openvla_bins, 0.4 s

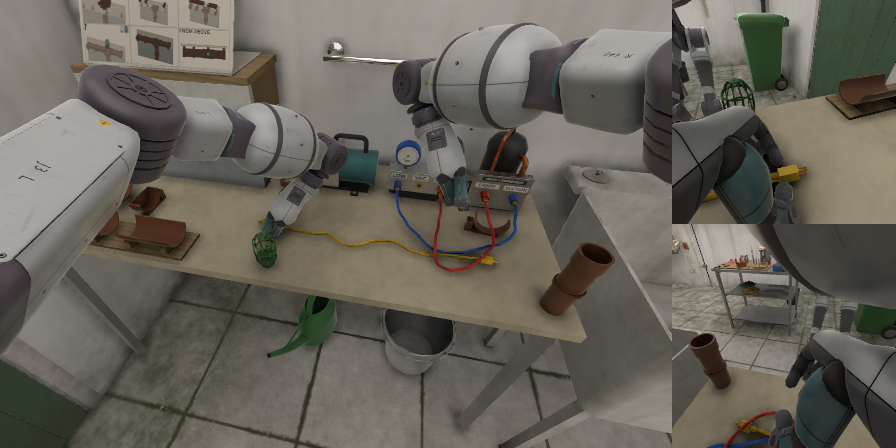R 268 -56 656, 50 67 55, -23 72 -66, 20, tips 24 30 134, 25 86 136, 9 54 92. L -178 7 856, -47 50 73, 27 -70 66, 14, tips 24 -35 133, 26 -83 135, 9 -55 93. Base. Head 16 43. Camera 593, 0 -73 -69

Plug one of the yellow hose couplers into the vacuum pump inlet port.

128 128 128 128 128 128 42 128 128 128 128 128 128 128 128 128 128 128 128 128 128 128 16 128 126 128 128 132 128 128 128 128 128 128 128 128 128
